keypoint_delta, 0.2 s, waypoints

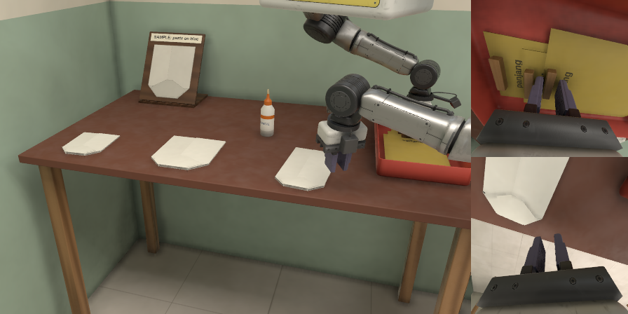R 231 435 878, -1 99 16, 97 -3 23, 19. L 535 482 1188, -2 100 0, -27 0 -96, 24. Base. Camera 516, 0 43 90, 100 0 0

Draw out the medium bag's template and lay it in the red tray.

R499472501462501490540499509 L501457501489500461510500538 B500500500
